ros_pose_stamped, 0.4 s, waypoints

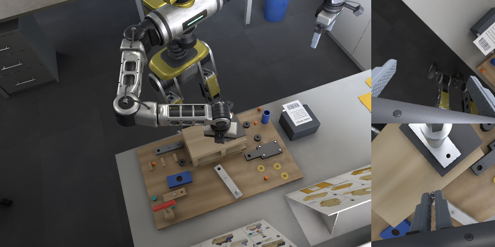R 449 -179 153, -7 8 -99, 76 65 0, 8. L 431 363 310, 1 0 -100, 17 -99 0, 110. Base. Camera 833 -533 1109, -47 27 -84, 62 78 -10
right_pose: {position: {x: 0.4490, y: -0.1789, z: 0.1531}, orientation: {x: -0.415, y: -0.908, z: -0.021, w: 0.046}}
right_gripper: {position: 0.0078}
left_pose: {position: {x: 0.4308, y: 0.3634, z: 0.3095}, orientation: {x: 0.996, y: 0.085, z: 0.004, w: 0.000}}
left_gripper: {position: 0.1100}
base: {forward: 0.0000, left: 0.0000, turn_left: 0.000}

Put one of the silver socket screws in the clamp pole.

right_pose: {position: {x: 0.4434, y: -0.1202, z: 0.1508}, orientation: {x: -0.354, y: -0.934, z: -0.020, w: 0.049}}
right_gripper: {position: 0.0053}
left_pose: {position: {x: 0.4309, y: 0.3635, z: 0.3096}, orientation: {x: 0.996, y: 0.085, z: 0.004, w: 0.001}}
